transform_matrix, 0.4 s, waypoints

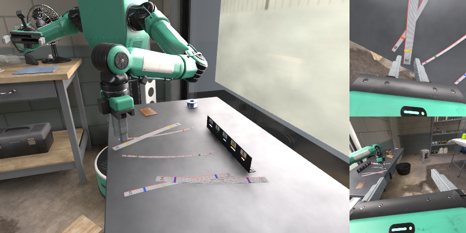R 512 -65 1110, 60 79 -10, 80 -60 9, 110. L 612 522 888, 0 -1 -100, 40 92 -1, 31. Camera 983 912 1173, -79 -46 -41, -50 87 -1
right matrix: -0.010 0.797 0.604 0.512 0.133 -0.597 0.791 -0.065 0.991 0.088 -0.100 1.110; gripper: 0.110
left matrix: -0.918 0.397 -0.004 0.612 0.397 0.918 -0.006 0.522 0.001 -0.007 -1.000 0.888; gripper: 0.031

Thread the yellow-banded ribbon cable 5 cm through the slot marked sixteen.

right matrix: -0.011 0.797 0.604 0.511 0.132 -0.598 0.791 -0.065 0.991 0.089 -0.099 1.110
left matrix: -0.905 0.425 -0.003 0.533 0.425 0.905 -0.006 0.550 0.001 -0.006 -1.000 0.923
